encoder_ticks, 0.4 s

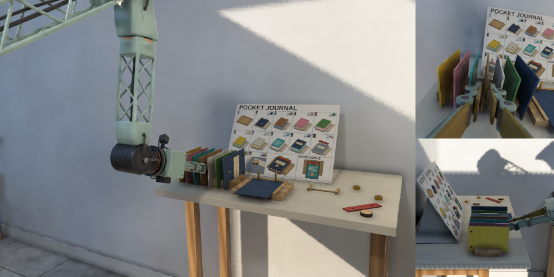R joints 8 61 129 -5 -81 -1, 893 -85 79, 94 -4 -33, -4 -100 0, 14. Torso joints 157. Base. Camera -139 -732 423, 85 50 -19, 50 -87 -4
2134,2741,3521,1992,1128,2036,14,157,0,0,2048

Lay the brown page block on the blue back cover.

2133,2738,3514,1994,1141,2037,14,157,0,0,2048
